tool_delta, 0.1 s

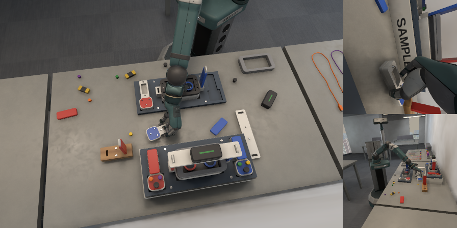R -7 804 268, -50 84 -23, 41 -1 -91, 22, tips 15 18 125, 15 67 126, 6 44 74. Base. Camera 826, 3 92 39, 100 -3 0

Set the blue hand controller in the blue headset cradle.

R500500500500500500485t501505499i501495498m500500499 B500500500
